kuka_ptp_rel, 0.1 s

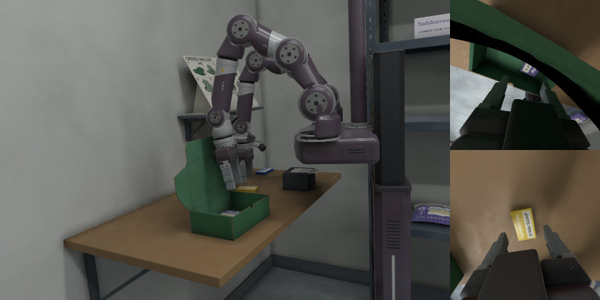R joints -4 38 25 106 0 11 8, 398 -167 61, -2 0 -100, -7 -100 0, 76. L joints 3 26 20 119 -1 24 -1, 335 203 136, -17 0 -99, 1 -100 0, 70. Torso joints 758. Base. Camera -28 1309 433, 33 -93 -16, -95 -32 -8

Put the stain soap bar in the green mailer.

R: PTP_REL {A1 -0.01, A2 0.15, A3 0.01, A4 -0.11, A5 -0.01, A6 -0.03, A7 0.02}
L: PTP_REL {A1 -0.01, A2 0.07, A3 -0.03, A4 -0.10, A5 0.00, A6 0.08, A7 0.01}
